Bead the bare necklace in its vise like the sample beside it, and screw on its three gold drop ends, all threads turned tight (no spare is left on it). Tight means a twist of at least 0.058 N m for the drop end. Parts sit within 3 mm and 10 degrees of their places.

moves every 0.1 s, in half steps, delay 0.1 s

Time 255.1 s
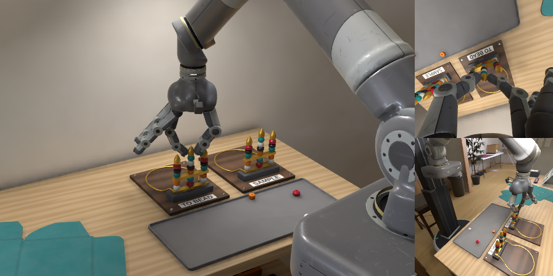C525 R496663585500600500401500488013t500481676i530625657m500517678r470621660e534541510

Rt500514494i500493506m500481491r500497503
R500500500500504500500t500515494i500493506m500479490r500494505
R500498500500526500500t500515494i500490508m500478490r500492506
R500498500500550500500i500494505r500492505
R500498500500570500500i500495503r500494504
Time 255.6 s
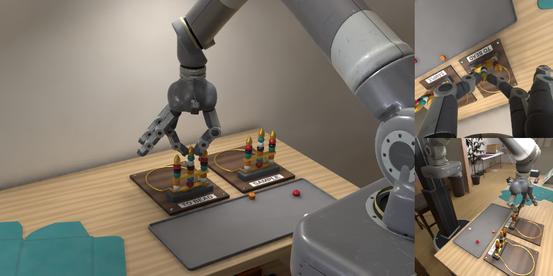C525 R496664585500600500400500508010t500483675i530612668m500516677r470611668e533542510

R500498500500582500500i500497502r500494504
R500498500500586500500i500496502r500492505e469506482
R500498500500586500500i500495503r500494504
R500498500500586500500
R500498500500588500500i500495503r500498501
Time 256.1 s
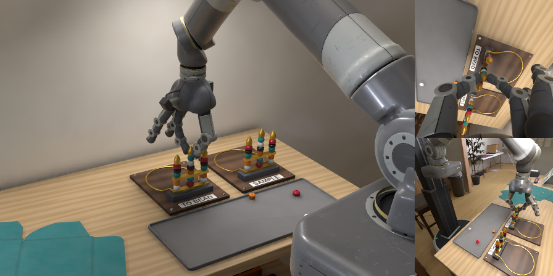C525 R496664585500600500438500579010t500483675i530605672m500516677r470603673e525544505

R500498502500588500500r500500499
R502498502500586500500
R502498500500586498500i500498501r500498501
R502498500500588498500r500494503
R502498500502588500500
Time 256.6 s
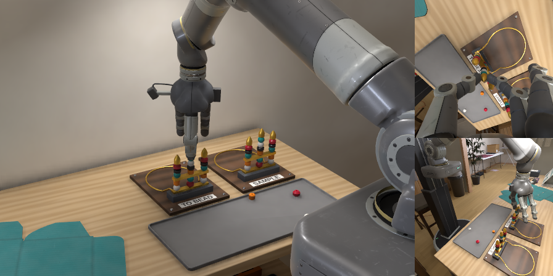C525 R496664585500600499518500598010t500483675i530601674m500515677r470600674e518547501

R502498500502588500500
R502498500500586500500e471522482
R502498500500586500500i500499500r500498501
R502498500500588500500
R502498500500588500500i500498501
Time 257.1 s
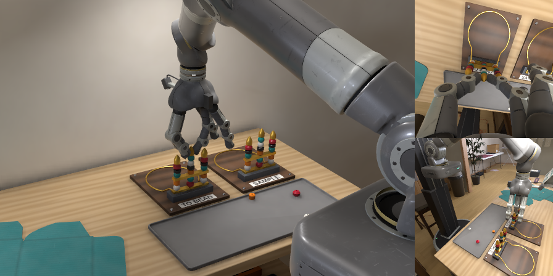C525 R496664585500600500586500551010t500482675i530599675m500515677r470596676e511552497

R502498500500586500500t500515494i500497501
R502498500500588500500
R502498500500588500500
R502498500500588500500i500498501m500479491
R502498500500588498500
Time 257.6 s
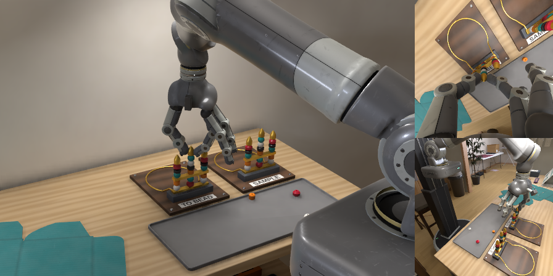C525 R496664585500600500595501469010t500482676i530596676m500515677r470595676e505558493

R502498500500588498500
R502498500500588500500e479532487
R504500502500586500500
R502502500500574500500
R502502500500560500500
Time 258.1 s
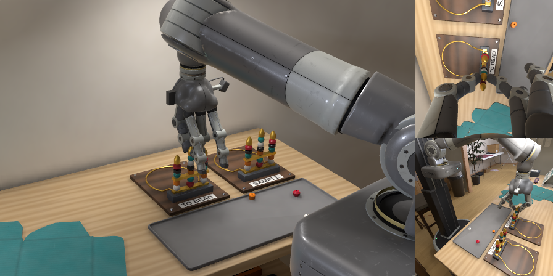C525 R496663585500600500544500410010t500483675i530595676m500515678r470595676e500566490

R504502500500534500500
hold
R506502500500502498500
hold
hold
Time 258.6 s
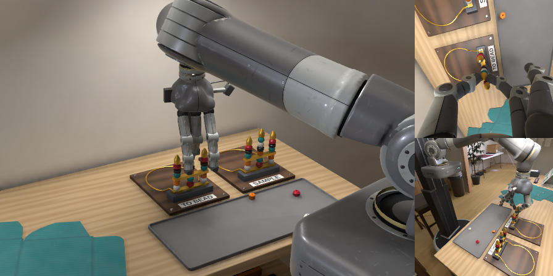C525 R496663585500600500529500404009t500483675i530595676m500515678r470595676e499568489

R500500500500500500500
hold
R502500500
hold
Rt500512495m500482492
Rt500505498m500492497
Rt500499500m500501500
Rt500498500m500502500
Rt500497500m500503500
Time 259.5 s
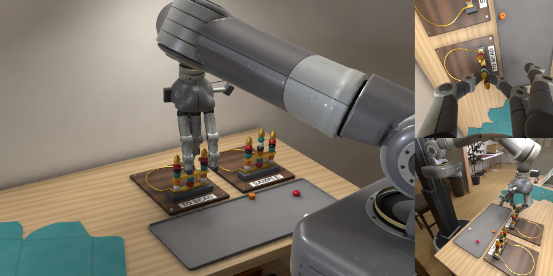C525 R496663585500600501529501404012t500482676i530595676m500517678r470595676e499568489

Rt500496500m500503500
Rt500495500i500512494m500504500r500512493
Ri500519490r500517491
Ri500518489r500522486
Ri500513491r500515490
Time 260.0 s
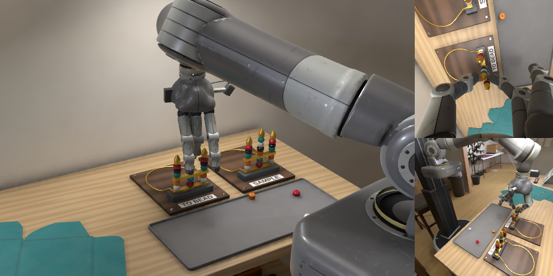C525 R496663585500600500529500404022t500476676i530610669m500522678r470610669e499568489

Ri500506495r500506495
Ri500507494r500505496
Rr500506495
Ri500504497r500505495
Ri500506495
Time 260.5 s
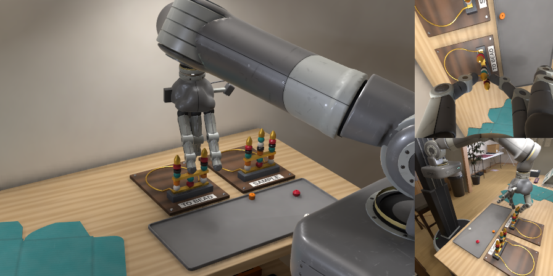C525 R496663585500600500529500404023t500476676i530615665m500522678r470623659e499568489

Rt500497500i500505496m500503500r500503497
R502490500t500489500i500505496m500511500
R504478500498498500500t500488500i500505496m500512500
R506452494498488500500i500505496
R509430487500472500500r500504496
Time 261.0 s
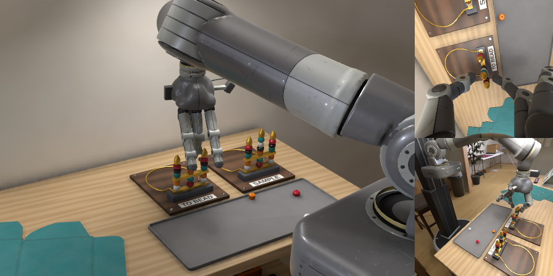C525 R496660584500600500531500405043t500466676i530622659m500532678r470622659e500564489

R520420467500446500500
R535424446500420500500i500502498
R544436433500406500500
R548448427500402498500
R548460427498412498500i500503497
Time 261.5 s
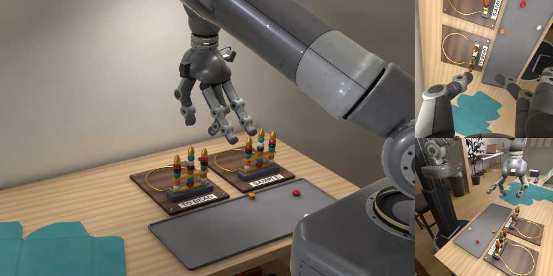C525 R505640572499600501584501445048t500463676i530623659m500535678r470622659e508536476

R544470431498426498500
R533486448498448498500
R520502467498470498500
R509508485498486498500
hold
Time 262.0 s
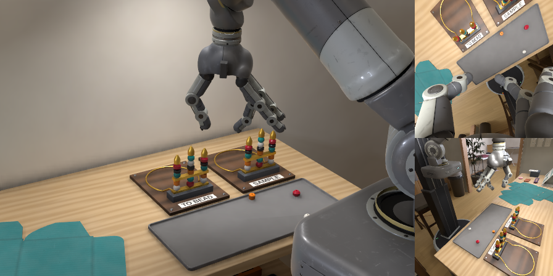C525 R514636558499600500600501495048t500463676i530623659m500535678r470622659e517523469

R502500498
hold
R500500500
hold
hold
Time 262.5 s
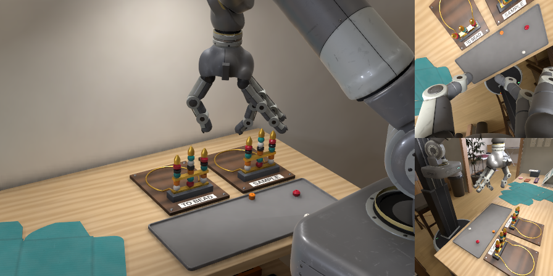C525 R514636557500600500600500495048t500463676i530622659m500535678r470622659e517523469

hold
hold
hold
hold
hold
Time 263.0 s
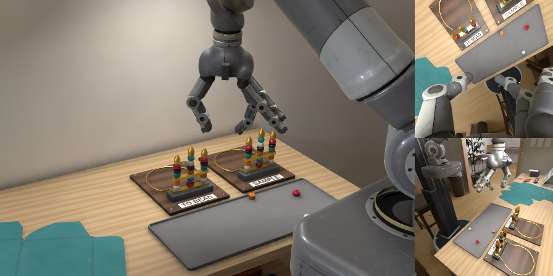C525 R514636557500600500600500495048t500463676i530622659m500535678r470622659e516523469

hold
hold
hold
hold
hold
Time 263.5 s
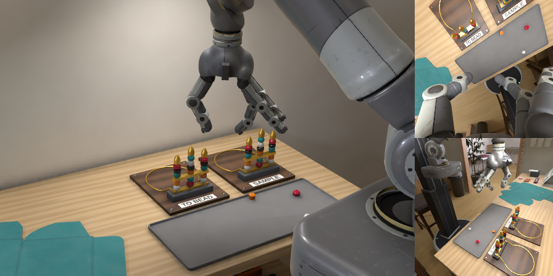C525 R514636557500600500600500495048t500463676i530622659m500535678r470622659e516523469

done
